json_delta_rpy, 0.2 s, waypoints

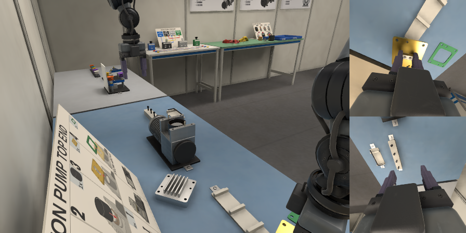R 301 -305 222, 0 0 -100, 93 -37 0, 68. L 524 397 64, -5 -12 -99, -100 -2 5, 27. Base. Camera 854 408 434, -67 -61 -42, -66 75 -3

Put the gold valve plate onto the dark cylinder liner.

{"right": {"position": {"x": 0.0, "y": -0.3, "z": 0.2}, "rotation": {"roll": -0.1, "pitch": 0.0, "yaw": 0.0}}, "left": {"position": {"x": -10.8, "y": -32.6, "z": 26.2}, "rotation": {"roll": -0.5, "pitch": -2.2, "yaw": -19.6}, "grip": 0.00}, "base": {"forward": 0.1, "left": 0.0, "turn_left": 0.0}}
